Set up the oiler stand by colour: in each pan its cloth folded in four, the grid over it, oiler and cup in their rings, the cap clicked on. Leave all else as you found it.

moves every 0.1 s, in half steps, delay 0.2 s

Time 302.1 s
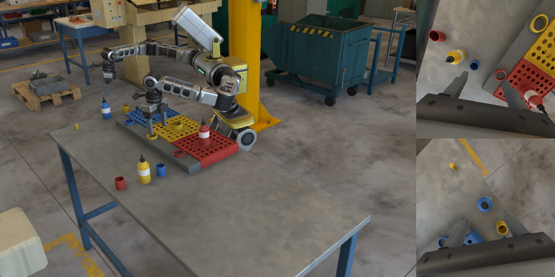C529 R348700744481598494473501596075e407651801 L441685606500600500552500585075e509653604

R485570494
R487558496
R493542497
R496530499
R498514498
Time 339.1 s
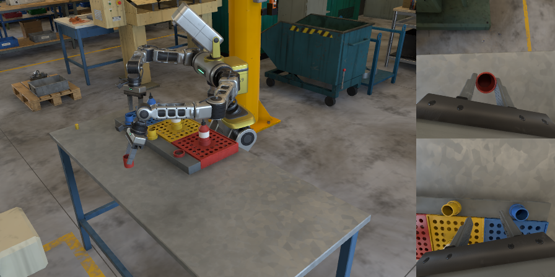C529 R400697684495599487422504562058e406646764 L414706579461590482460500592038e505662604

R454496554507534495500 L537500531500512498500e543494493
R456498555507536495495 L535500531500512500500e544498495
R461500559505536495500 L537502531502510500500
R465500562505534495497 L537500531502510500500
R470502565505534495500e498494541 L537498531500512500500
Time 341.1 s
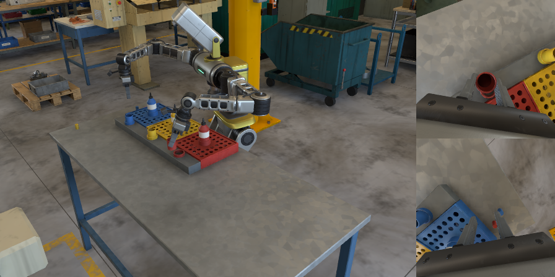C529 R379707755500600499474500596040e414652818 L454706613458591499499500600038e549660609

R522534535 L519524515
R519530529 L511526508
R514524522 L505522503
R510514515 L500516500
R505506507
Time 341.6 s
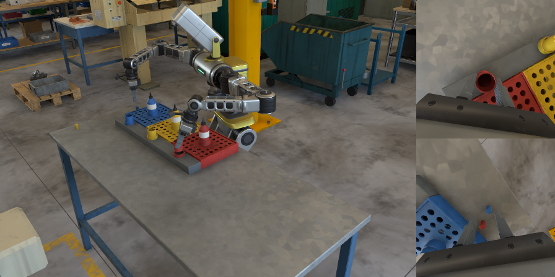C529 R384716764500600500474500596040e420656827 L459712616458591500499500600038e554660611

L500502500
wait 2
L500502500
R500500500 L502504500
L502506500
L500506500
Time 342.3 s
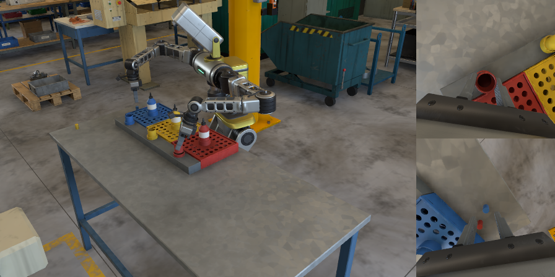C529 R385716765500600500474500596040e421656828 L459713616458591500499500600038e554660611

L500508500
L500510500
L500510500
L500510500
L500510500
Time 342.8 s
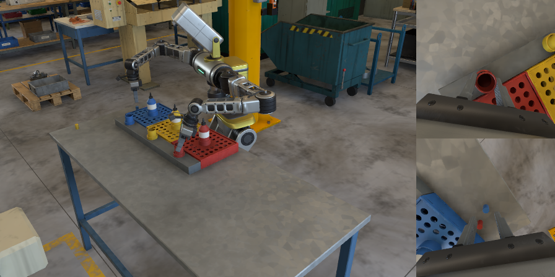C529 R385716765500600500474500596040e421656828 L459715616458591500499500600038e554660611

L500508500
L500506500
L500502500
hold
hold
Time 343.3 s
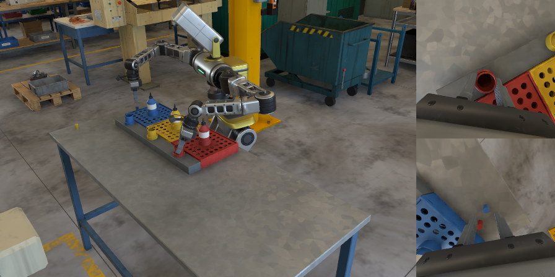C529 R385716765500600500474500596040e421656828 L459717616458591499499500600038e554660611

L500500500500502500512
hold
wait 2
L500500500500500500514
hold
hold
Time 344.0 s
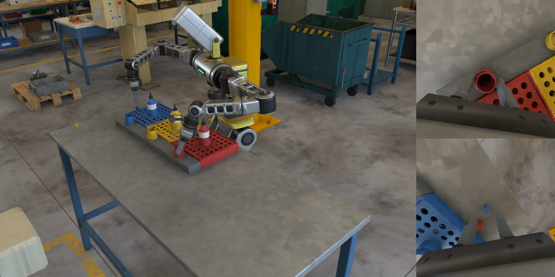C529 R385716765500600500474500596040e421656828 L459717616458591500500500600063e554660611

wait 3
R500504500 L502486500
R500510500 L504468499
R500516500 L508452501e511504502
R500518500 L512440498e511506506
R500520500 L517434491502498498500e509504505
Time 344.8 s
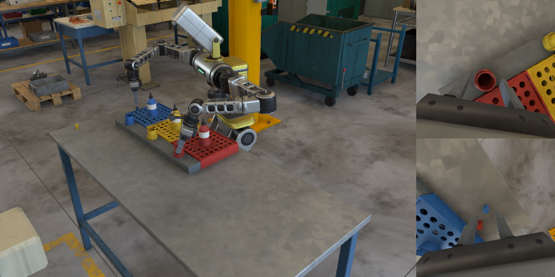C529 R385718765500600500474500596040e420657828 L460712616458591500500500600064e555660612

R500522500 L523436480501494494503
R500522500 L531444467501492492500
R500522500 L538454456500490490500
R500522500 L542464447500490490500
R500522500 L542472443500490490505
